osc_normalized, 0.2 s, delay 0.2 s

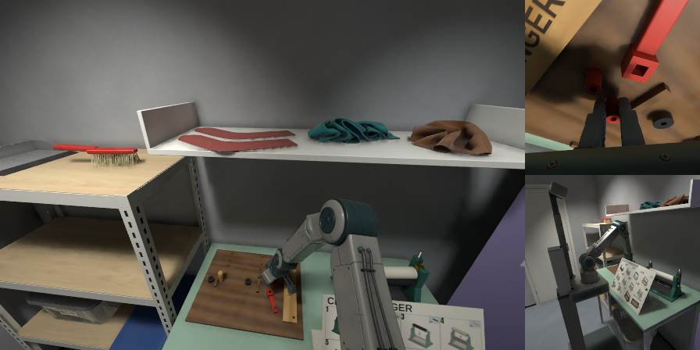R 585 200 39, 29 31 -91, -73 69 0, 13. Base. Camera 16 161 808, 90 10 -42, 11 -99 0

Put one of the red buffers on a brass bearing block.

[-0.014, -0.214, 0.232, -0.086, -0.024, -0.151, 1.00, 0.000, 0.000, 0.000]
